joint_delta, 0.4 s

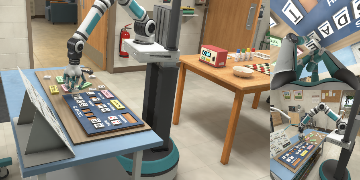R joints -30 44 94 -7 40 28, 572 268 79, 5 -6 -100, 99 12 5, 35, tips 0 -37 146, -20 7 93, 11 16 148, -12 16 148, 13 4 122. Torso joints 698. Base. Camera 769 1767 684, -33 -87 -37, -94 33 7

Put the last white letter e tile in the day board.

R391564378496562599485t500510496i500500500m498492496r503492497l501501499 B500500500
